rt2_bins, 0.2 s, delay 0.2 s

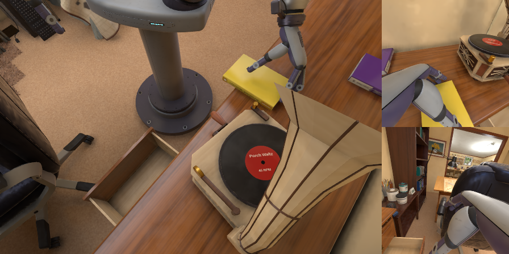R 486 -30 1010, 42 25 -87, 76 -63 19, 106, tips 16 -12 136, 28 115 137, 5 116 138, -18 116 134. L 310 493 802, 42 -40 -81, -44 -88 20, 106, tips 16 11 136, 28 -114 138, 6 -115 138, -18 -115 134. Camera 723 420 1320, -38 -17 -91, -30 95 -5

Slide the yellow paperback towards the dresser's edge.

0 128 128 128 128 128 128 0 128 128 128 128 128 128 128 128 128 128 128 128 126 125 129 128 128 128 1 128 128 128 128 128 128 128 128 128 128 128 128
